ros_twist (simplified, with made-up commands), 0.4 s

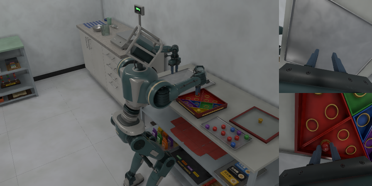R 557 9 43, 1 -1 -100, -91 -41 -1, 28. L 519 280 132, 1 0 -100, 98 20 1, 43. Base. Camera -672 -1299 1118, 40 76 -52, 87 -49 -5

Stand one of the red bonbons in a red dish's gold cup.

right_twist: {linear: {x: 0.000, y: 0.000, z: -0.001}, angular: {x: 0.00, y: 0.00, z: 0.00}}
right_gripper: {position: 0.043}
left_twist: {linear: {x: 0.000, y: 0.000, z: 0.000}, angular: {x: 0.00, y: 0.00, z: 0.00}}
left_gripper: {position: 0.043}
cmd_vel: {linear: {x: 0.000, y: 0.000}, angular: {z: 0.000}}
